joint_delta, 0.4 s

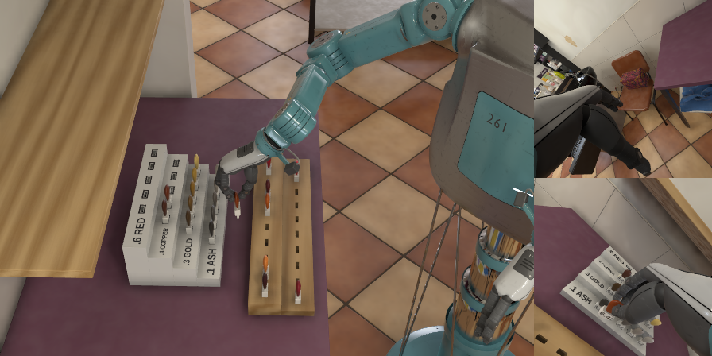R joints 14 53 -23 112 14 -86 75, 442 -423 181, 5 -5 -100, 71 -70 7, 5, tips 15 37 124, 24 56 126, 7 57 125. L joints 27 33 -36 140 19 -109 51, 373 169 269, 0 0 -100, -100 0 0, 96, tips 15 12 123, 21 -106 124, 4 -106 125. Torso joints 479. Base. Camera 1169 433 1247, -51 -54 -67, -72 69 0

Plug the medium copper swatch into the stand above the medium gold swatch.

R490578572370601639407495t502513495i498492497m500494497 L501500500500500499500500 B500500500
